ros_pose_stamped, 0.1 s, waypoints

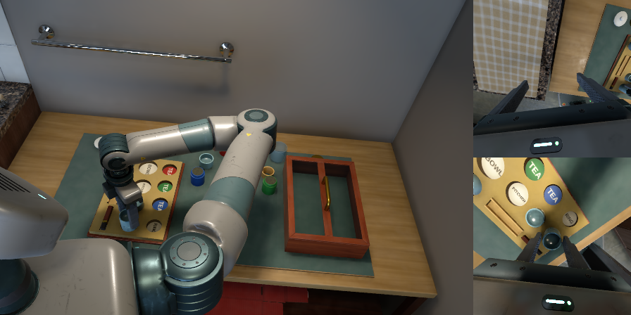R 449 -134 71, 0 0 -100, -93 -38 0, 57. L 648 275 280, 0 0 -100, 0 -100 0, 128. Base. Camera -227 -185 1015, 64 -24 -73, -27 -96 8
right_pose: {position: {x: 0.4487, y: -0.1343, z: 0.0711}, orientation: {x: 0.831, y: -0.557, z: 0.000, w: 0.000}}
right_gripper: {position: 0.0565}
left_pose: {position: {x: 0.6480, y: 0.2749, z: 0.2799}, orientation: {x: -1.000, y: 0.000, z: 0.001, w: 0.000}}
left_gripper: {position: 0.1280}
base: {forward: 0.0000, left: 0.0000, turn_left: 0.000}

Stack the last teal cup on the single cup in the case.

right_pose: {position: {x: 0.4487, y: -0.1342, z: 0.0810}, orientation: {x: 0.831, y: -0.556, z: 0.001, w: 0.000}}
left_pose: {position: {x: 0.6479, y: 0.2751, z: 0.2800}, orientation: {x: -1.000, y: 0.000, z: 0.001, w: 0.001}}
base: {forward: 0.0002, left: 0.0004, turn_left: 0.000}
